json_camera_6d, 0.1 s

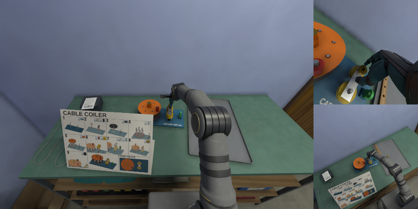R 90 2 849, -12 76 64, 13 -62 77, 27, tips 13 12 104, 12 66 105, 6 36 62. Base. Camera 675, 0 -74 -68
{"arm": {"position": [0.090, 0.002, 0.849], "rotation": [-0.984, -0.174, 0.027, 0.131, -0.623, 0.771], "gripper": 0.027, "thumb": [0.013, 0.012, 0.104], "index": [0.012, 0.066, 0.105], "middle": [0.006, 0.036, 0.062]}, "base": [0.000, 0.000, 0.000]}

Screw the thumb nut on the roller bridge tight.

{"arm": {"position": [0.089, 0.000, 0.845], "rotation": [-0.996, -0.081, 0.043, 0.078, -0.503, 0.861], "gripper": 0.027, "thumb": [0.014, 0.012, 0.104], "index": [0.012, 0.066, 0.105], "middle": [0.006, 0.037, 0.062]}, "base": [0.000, 0.000, 0.000]}
